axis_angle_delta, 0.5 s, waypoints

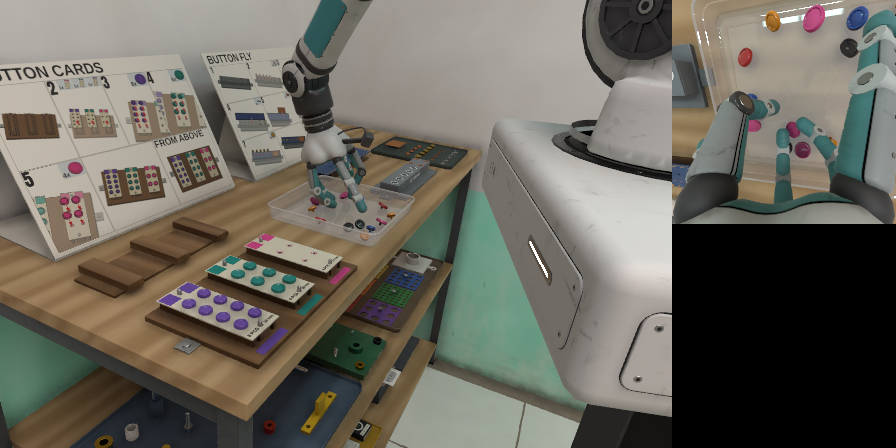R 355 -543 26, -33 -7 -94, 92 20 -34, 31, tips 0 -22 146, 107 -35 134, 15 18 146, -15 19 146, -103 -34 137. Base. Camera 264 410 393, 9 -91 -41, -99 -13 8

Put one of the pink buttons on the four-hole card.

position: 0.0 -0.1 1.6; gripper: 2.9; thumb: 0.0 0.1 0.0; index: 0.0 0.0 0.0; middle: -0.2 0.0 0.0; ring: 0.2 0.0 0.0; little: 0.0 0.0 0.0
